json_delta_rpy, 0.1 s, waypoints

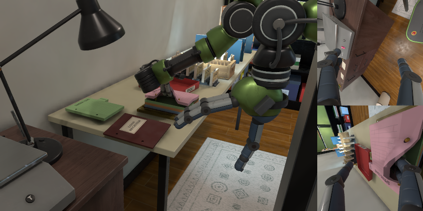R 321 -426 931, -30 -76 -58, 21 54 -82, 89, tips 0 -50 152, 12 55 151, -12 55 151. L 233 219 1026, 59 -1 -81, -81 0 -59, 126, tips 0 75 145, 12 -74 147, -12 -74 147. Base. Camera 306 674 1286, 6 -92 -39, -100 -8 3

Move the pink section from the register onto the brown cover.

{"right": {"position": {"x": -0.2, "y": 1.5, "z": -0.3}, "grip": 0.69, "thumb": {"thumb_x": 0.0, "thumb_y": 0.1, "thumb_z": 0.2}, "index": {"index_x": 0.0, "index_y": -1.4, "index_z": 0.4}, "middle": {"middle_x": 0.0, "middle_y": -2.2, "middle_z": 0.1}}, "left": {"position": {"x": -0.2, "y": -0.6, "z": 0.2}, "rotation": {"roll": 0.5, "pitch": -0.5, "yaw": 0.0}}, "base": {"forward": 0.1, "left": -0.8, "turn_left": 0.0}}
